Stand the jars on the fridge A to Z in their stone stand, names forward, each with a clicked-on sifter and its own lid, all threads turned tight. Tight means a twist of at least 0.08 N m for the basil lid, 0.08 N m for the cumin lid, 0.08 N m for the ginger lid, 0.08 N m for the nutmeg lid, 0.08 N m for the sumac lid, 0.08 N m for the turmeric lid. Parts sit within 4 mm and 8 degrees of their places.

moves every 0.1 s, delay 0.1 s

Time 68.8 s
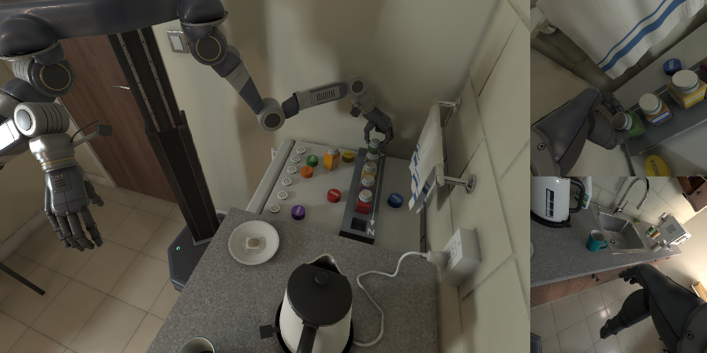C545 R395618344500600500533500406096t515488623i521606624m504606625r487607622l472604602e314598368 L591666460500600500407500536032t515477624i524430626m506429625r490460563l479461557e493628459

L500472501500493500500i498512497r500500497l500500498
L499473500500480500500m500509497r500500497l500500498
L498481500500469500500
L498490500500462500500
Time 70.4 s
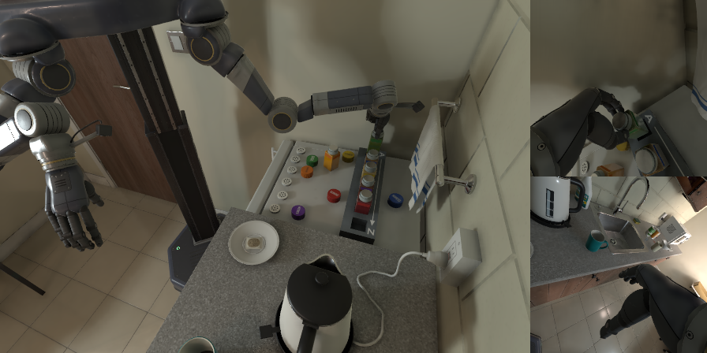C545 R395618344500600500533500406096t515488623i521606624m504606625r487607622l472604602e314598368 L591654460500600500464500407031t515477624i524430626m506431625r490457556l478458551e504619443

hold
hold
L499502500
L498506500
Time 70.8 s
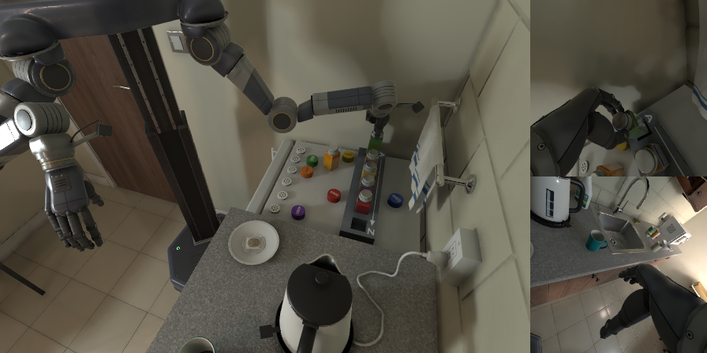C545 R395618344500600500533500406096t515488623i521606624m504606625r487607622l472604602e314598368 L591655460500600500464500407031t515477624i524430626m506431625r490457556l478458551e504619443

L498507500500499500500
L498507500
L499508500
L499511501
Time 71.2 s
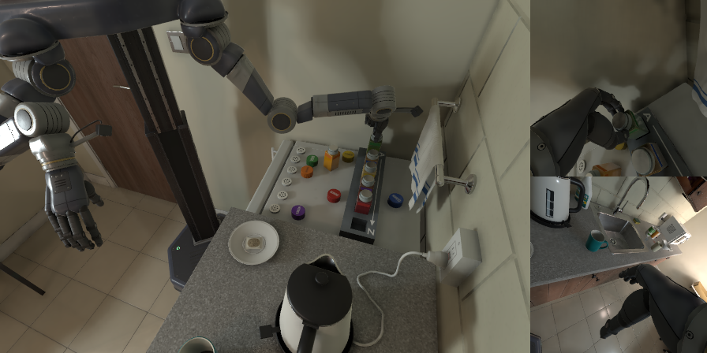C545 R395618344500600500533500406096t515488623i521606624m504606625r487607622l472604602e314598368 L590659460500600500465500406031t515477624i524430626m506431625r490457556l478458551e503619443

L499512501
L498513501
L498510501
L498506501
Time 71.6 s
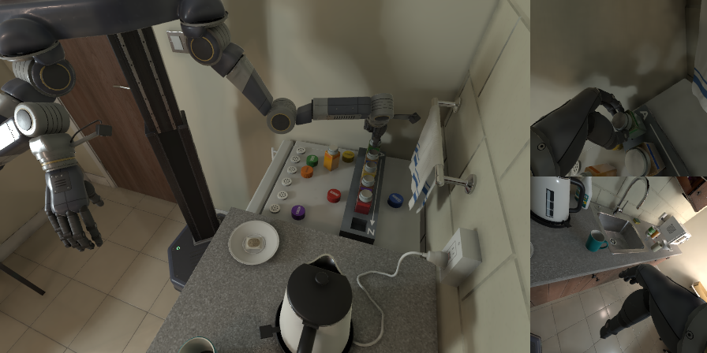C545 R395618344500600500533500406096t515488623i521606624m504606625r487607622l472604602e314598368 L590665460500600500465500406031t515477624i524430626m506431625r490457556l478458551e502620444

L499502501
hold
hold
hold
hold
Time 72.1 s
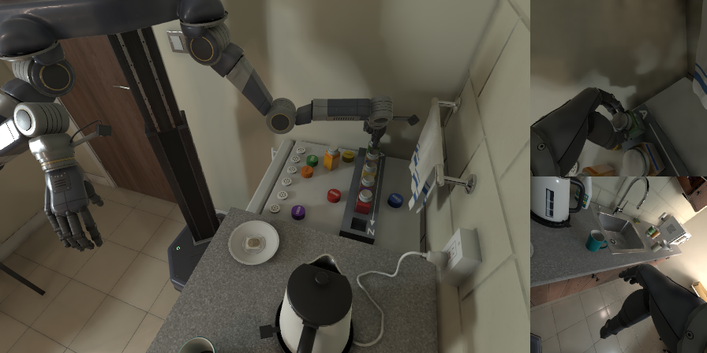C545 R395618344500600500533500406096t515488623i521606624m504606625r487607622l472604602e314598368 L590666460500600500465500406031t515477624i524430626m506431625r490457556l478458551e502620444

Lt501484497i499509498m500507498
Lt500495499i500503499m500502499
L499498500t500501500i500499500m500499500
L498496500500501500500
L496487500500505499500t500501500i500499500m500499500
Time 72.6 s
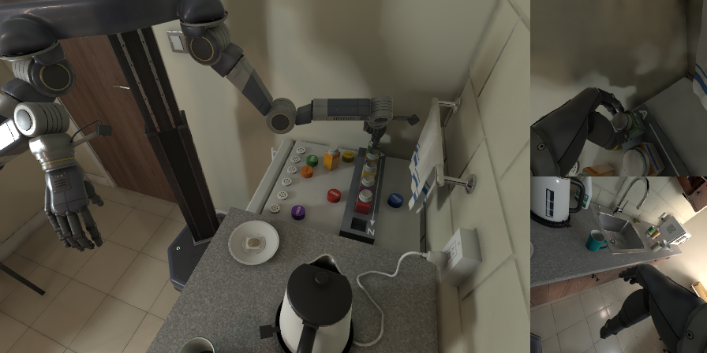C545 R395618344500600500533500406096t515488623i521606624m504606625r487607622l472604602e314598368 L590666460500600500465500406035t515479624i524428626m506429625r490457556l478458551e502620444

L492478500500511499500t500502500i500498500m500498500
L484479500500523500500t500507500i500492500m500492500r500501502l500501501
L476486499500535501500t500509500i500490500m500490500r500501504l500502504
L471492499500542500500l501502506
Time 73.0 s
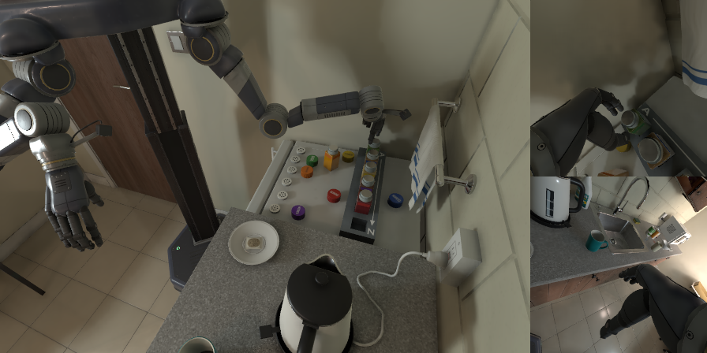C545 R395618344500600500533500406096t515488623i521606624m504606625r487607622l472604602e314598368 L586658460500600500442500418044t514483624i524423626m506424625r490458557l478459551e496625445

L470495499500545500500r500501506l500500504
L471498500500546500500r500500504l500500502
L472499500500546500500r500500503l500500502
L472500499500545500500m501500500r500500502
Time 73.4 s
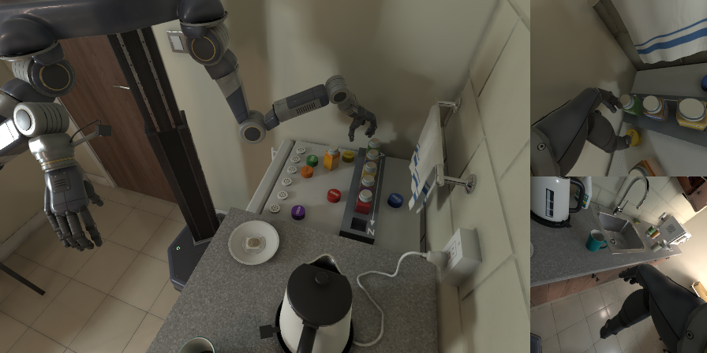C545 R395618344500600500533500406096t515488623i521606624m504606625r487607622l472604602e314598368 L573657459500600500404500472055t514488624i524418626m506418625r490459563l478460556e478635452

L472500499500545500500
L471500499500546501500r500501502l501500501
L471501499500546501500l501500501
L473504499500544500500
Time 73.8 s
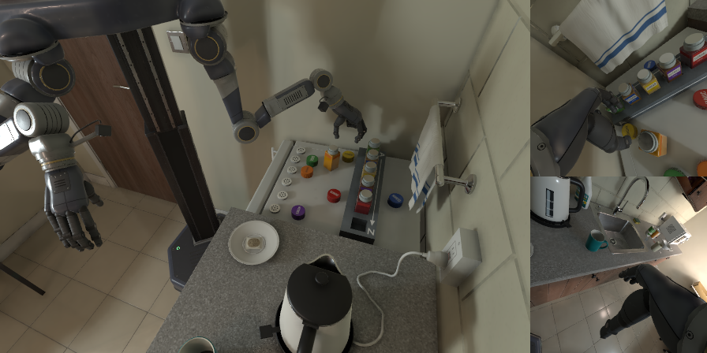C545 R395618344500600500533500406096t515488623i521606624m504606625r487607622l472604602e314598368 L561657458500600501408500538055t514488624i524418626m507418625r490459565l479460558e470637455

L475507499499540501500l500501501
L481510500499530501500
L488512500500520501500
L493510500500510501500
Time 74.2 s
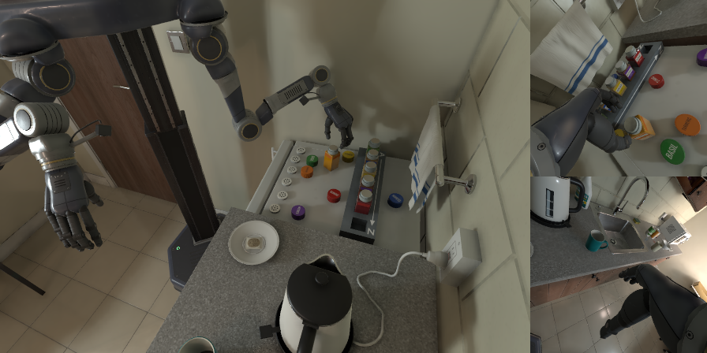C545 R395618344500600500533500406096t515488623i521606624m504606625r487607622l472604602e314598368 L552660458501600500439501579055t514488624i524418626m507418625r490460566l479461559e472637458

L497506501
L499503501
L499501501500500500500
hold
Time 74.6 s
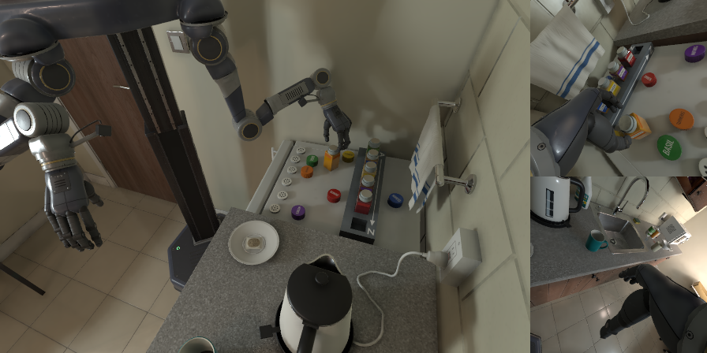C545 R395618344500600500533500406096t515488623i521606624m504606625r487607622l472604602e314598368 L551663458500600500443500582055t514488624i524418626m507418625r490460566l478461559e472637458

hold
L500499501
hold
L499503501
L499510501
L499517500
L500522500
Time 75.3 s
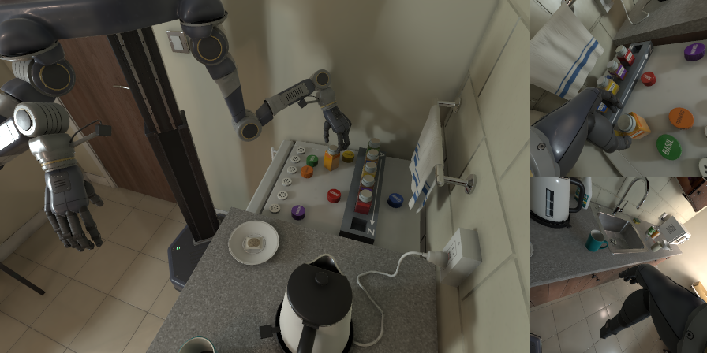C545 R395618344500600500533500406096t515488623i521606624m504606625r487607622l472604602e314598368 L551665458500600500443500582055t514488624i524418626m507418625r490460566l478461559e471637458

L500521501t501495500i500505500m500505500
L499516501
L499509501t500495500i500505500m500505500
L499504501t500496500i500506500m500505500
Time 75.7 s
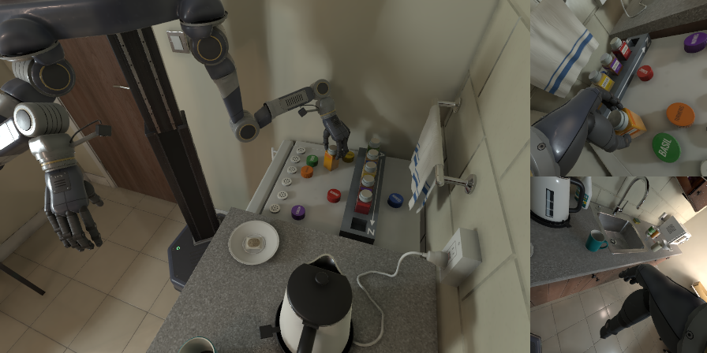C545 R395618344500600500533500406096t515488623i521606624m504606625r487607622l472604602e314598368 L551674458500600500443500582048t515485624i524422626m507422625r490460566l478461559e469637457

Lt500496500i500506500m500505500
Lt500496500i500506500m500499500
Lt500494499i499503499m500502499
Lt501485497i499506498m499506498r500500497l501499498
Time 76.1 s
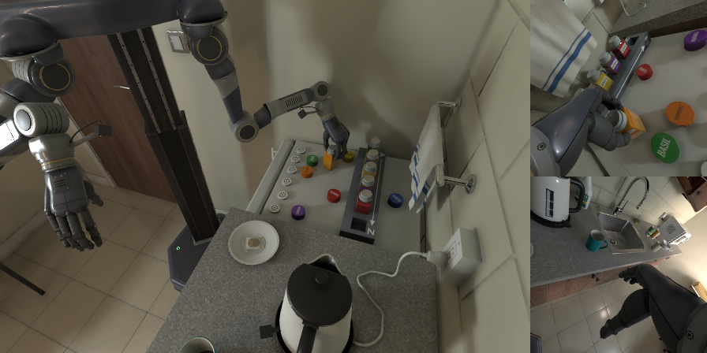C545 R395618344500600500533500406096t515488623i521606624m504606625r487607622l472604602e314598368 L551675458500600500443500582041t515483625i524427626m507426625r490460566l478461559e469637457

L500500500t502478495i498510498m499510498
L500494500r500500497l501500497
L500480500t502479495i499512498m500511497r500500497l500500498e503499504
L500463501l500500498
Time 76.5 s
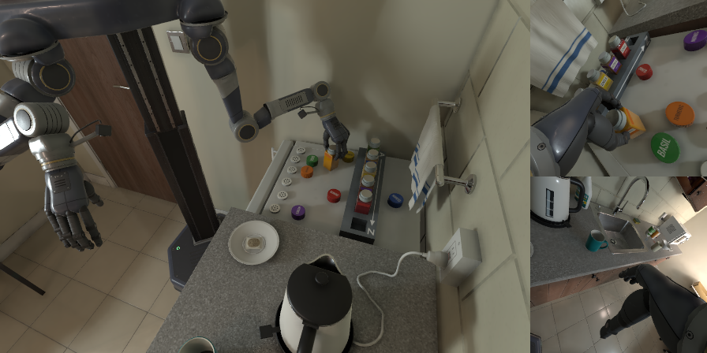C545 R395618344500600500533500406096t515488623i521606624m504606625r487607622l472604602e314598368 L551674458500600500443500582039t515480624i523426625m506426625r490460563l479460557e469637457

L499446502r500500497l500500498
L499438497500499500500
L501438487500497500500r500500497l500499498
L503450472500494501500
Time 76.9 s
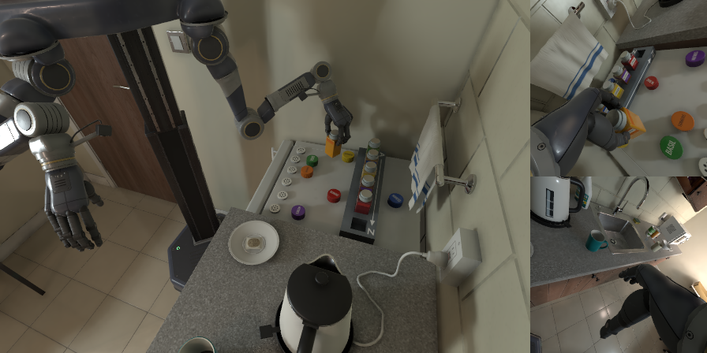C545 R395618344500600500533500406096t515488623i521606624m504606625r487607622l472604602e314598368 L551654457501600500443500582038t515480624i524427626m507427625r491460560l479461554e475636459

L505470454500490501500r500499498l500499498
L506486440499487500500
L506495435499485500500
L506498435500485500500r499499499l500499499
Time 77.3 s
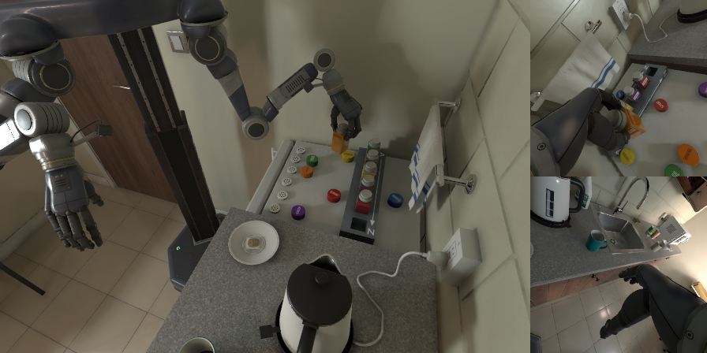C545 R395618344500600500533500406096t515488623i521606624m504606625r487607622l472604602e314598368 L553639439500600500432500573038t515480624i524427626m507427625r491459557l478459552e479635455

L507499436500485499500
L507499436499485499500
L507499435499485499500r500498499e513493483
L507501436499486500500
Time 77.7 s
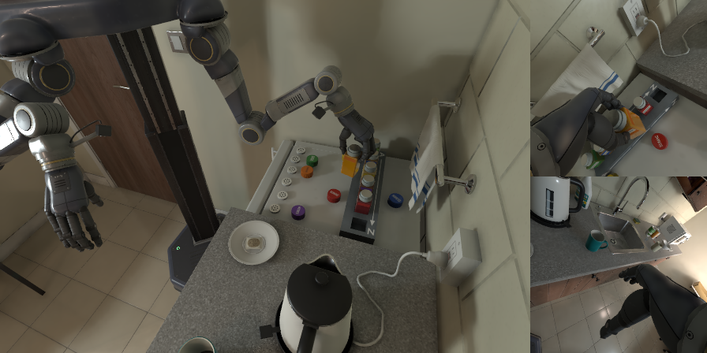C545 R395618344500600500533500406096t515488623i521606624m504606625r487607622l472604602e314598368 L556639410500600501417499556038t515480624i524427626m507427625r490458557l478458551e479634448

L507508438499486500500
L506520448500488499500
L503537468500492499500
L501543487499496500500
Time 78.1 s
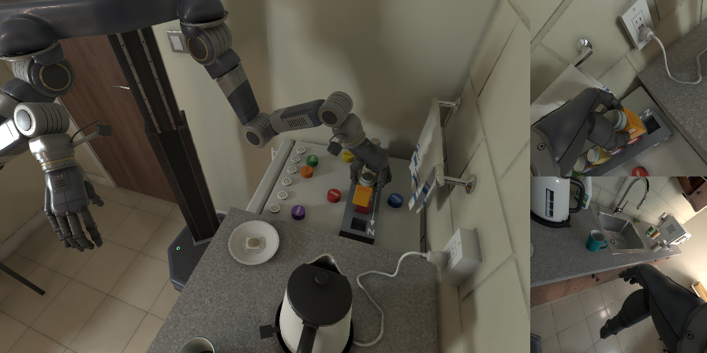C545 R395618344500600500533500406096t515488623i521606624m504606625r487607622l472604602e314598368 L560644383500600501408500539038t515480624i524427626m507427625r490457556l478458551e485630439

L500536498
L500523502
L499512503
L499504502
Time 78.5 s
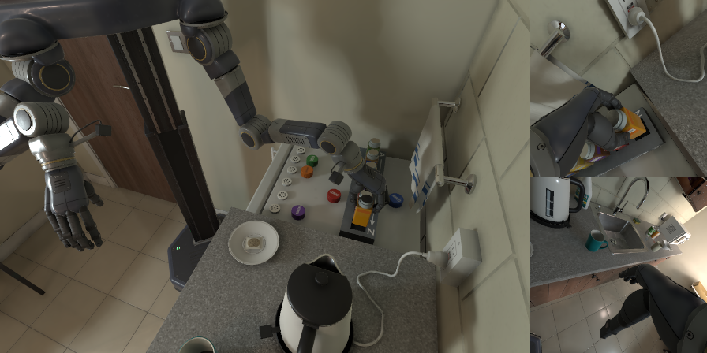C545 R395618344500600500533500406096t515488623i521606624m504606625r487607622l472604602e314598368 L560659379500600500407500536038t515480624i524427626m507427625r490457556l478458551e481632440

hold
hold
hold
hold
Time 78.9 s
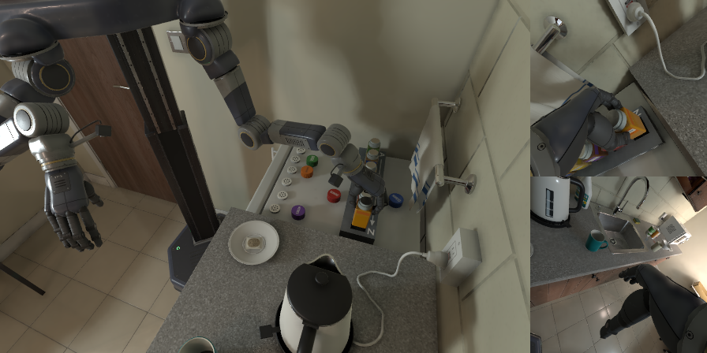C545 R395618344500600500533500406096t515488623i521606624m504606625r487607622l472604602e314598368 L560660380500600500407500536038t515480624i524427626m507427625r490457556l478458551e481632440

hold
L500499501
L500499502
hold
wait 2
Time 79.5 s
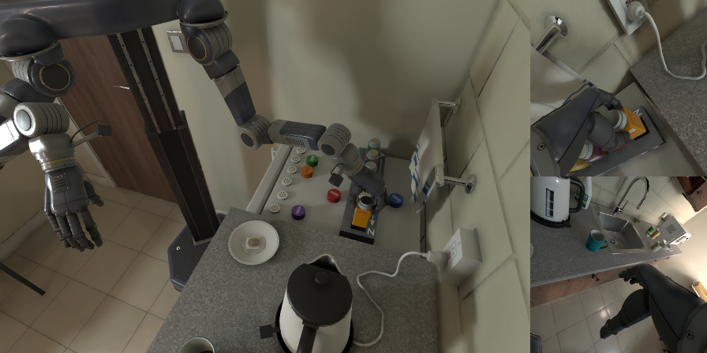C545 R395618344500600500533500406096t515488623i521606624m504606625r487607622l472604602e314598368 L560660380500600500407500536038t515480624i524427626m507427625r490457556l478458551e481632441

L500502501
L500506501
L499508501
L499508501
L499509501
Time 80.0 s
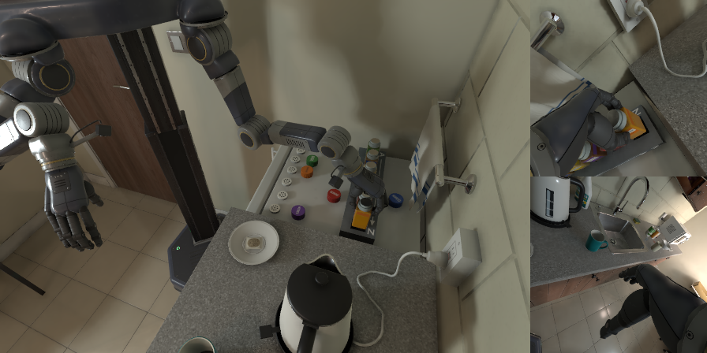C545 R395618344500600500533500406096t515488623i521606624m504606625r487607622l472604602e314598368 L560663380500600500407500536038t515480624i524427626m507427625r490457556l478458551e480633441

L499511501
L499512501
L500512501
L500510500
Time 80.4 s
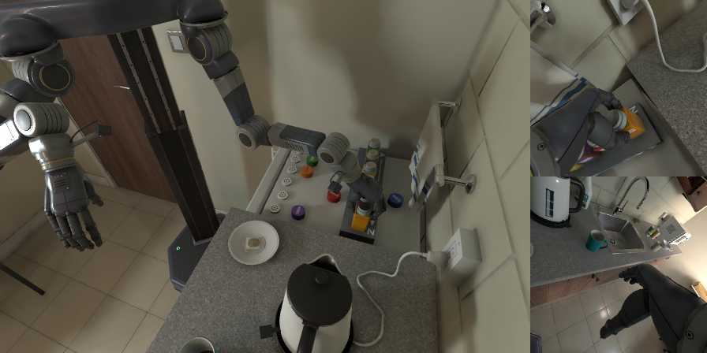C545 R395618344500600500533500406096t515488623i521606624m504606625r487607622l472604602e314598368 L560668380500600500407500536038t515480624i524427626m507427625r490457556l478458551e479633441

L499507501
hold
L499500501
hold
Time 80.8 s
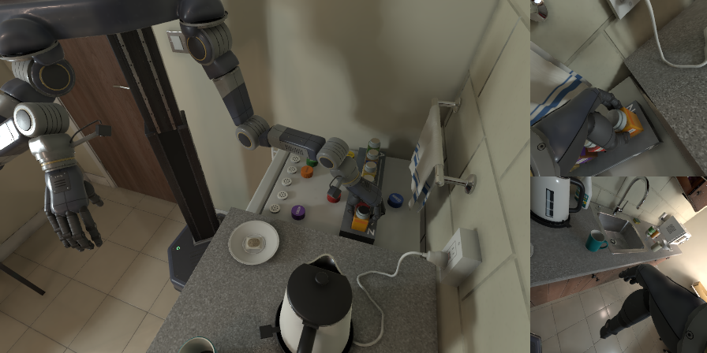C545 R395618344500600500533500406096t515488623i521606624m504606625r487607622l472604602e314598368 L560671380500600500407500536038t515480624i524427626m507427625r490457556l478458551e478633442

hold
Lt500484497i499509498m500508498
L500499501t500494499i500503499m500503499
Lt500501500i500499500m500499500
L500496501t500502500i500498500m500498500
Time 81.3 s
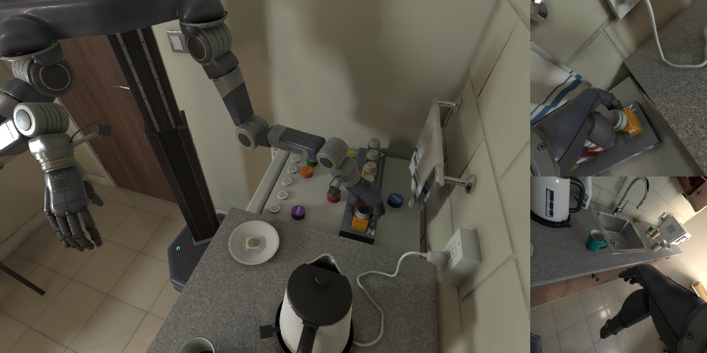C545 R395618344500600500533500406096t515488623i521606624m504606625r487607622l472604602e314598368 L560671380500600500407500536039t515481624i524427625m507427625r490457556l478458551e478633442

L499485501t500503500i500496500m500497500
L499476501m500497500
L499482501
Li500498500r500501502l500500502e500499494
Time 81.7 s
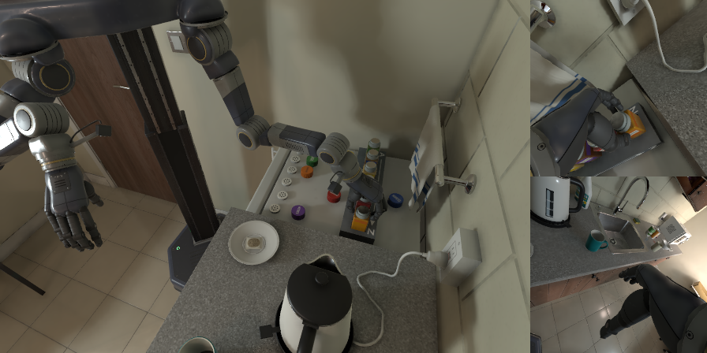C545 R395618344500600500533500406096t515488623i521606624m504606625r487607622l472604602e314598368 L560666380500600500407500536046t515484624i524423625m507423625r490457556l478458551e479633441

Lr500502506l500501503
L492494503500501500500t500499500i499500500r500501504l500501503e492502496
L477482510500504500500r500503504l501502505
L460481516500507500500i500501500r500502504
